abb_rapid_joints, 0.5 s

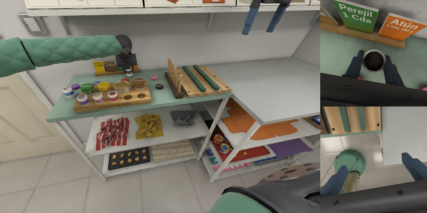R joints 16 119 5 115 125 -96 25, 505 -542 309, 0 0 -100, 0 -100 0, 110. L joints 100 19 -98 90 71 -72 68, 905 -94 45, 50 -7 -86, -14 -99 0, 39. Torso joints 482. Base. Camera 140 -33 398, 70 -25 -67, -34 -94 0
T_ROB_R: MoveAbsJ [16.0,118.7,4.9,115.4,124.5,-96.4,24.6], vmax, fine, tool0;
T_ROB_R: g_MoveTo 110.0;
T_ROB_L: MoveAbsJ [100.0,18.6,-98.0,89.7,71.3,-71.9,68.0], vmax, fine, tool0;
T_ROB_L: g_MoveTo 39.3;
Set_torso [482.0];
Set_base [0.0,0.0,0.0];

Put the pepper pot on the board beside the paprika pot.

T_ROB_R: MoveAbsJ [15.9,118.7,5.0,115.3,124.5,-96.4,24.5], vmax, fine, tool0;
T_ROB_L: MoveAbsJ [104.3,23.9,-96.5,104.0,72.9,-77.1,75.6], vmax, fine, tool0;
T_ROB_L: g_MoveTo 29.7;
Set_base [-0.1,-0.2,0.0];
